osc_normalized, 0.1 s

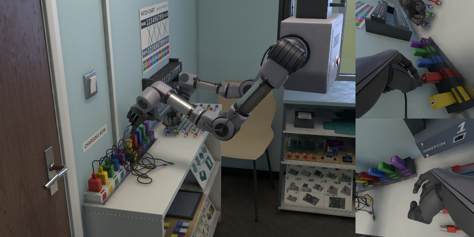R 602 3 75, -42 79 -46, 75 1 -66, 9, tips 16 29 108, 22 63 109, 5 43 74, -11 40 66, -27 38 59. L 676 230 120, 53 20 -82, -34 94 1, 0, tips 20 -39 125, 21 -52 120, 5 -34 77, -11 -33 67, -26 -33 61. Base. Camera -301 1665 785, 44 -83 -34, -89 -46 -3

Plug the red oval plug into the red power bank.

[0.000, 0.000, 0.000, 0.000, 0.000, 0.000, 0.79, 0.000, 0.000, 0.000, 0.000, 0.000, 0.000, 0.000, 0.000, 0.000, 0.000, 0.000, 0.000, 0.000, 0.000, 0.000, 0.002, -0.005, 0.000, 0.039, 0.004, 0.049, 1.00, 0.000, 0.000, 0.000, 0.000, 0.000, 0.000, 0.000, 0.000, 0.000, 0.000, 0.000, 0.000, 0.000, 0.000, 0.000, 0.000, 0.000, 0.000]
